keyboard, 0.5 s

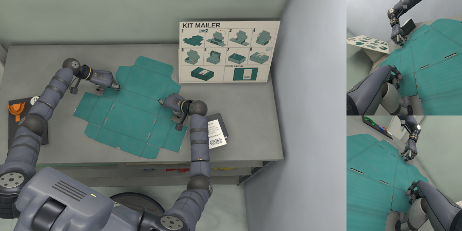R -3 1313 538, -12 99 9, -80 -16 58, 29, tips 17 16 107, 16 77 107, 6 43 74, -10 40 66, -21 39 60. L -282 1313 638, 15 99 -1, -99 15 7, 29, tips 16 -16 107, 16 -77 108, 6 -44 74, -10 -40 66, -21 -39 60. Base. Camera 1314, 1 93 36, 100 -1 0

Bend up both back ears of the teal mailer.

R> a9 r23 w1 q2 j1 x1 thumb 0 1 0 L> d7 r23 s4 e2 l1 x1 thumb 1 0 0
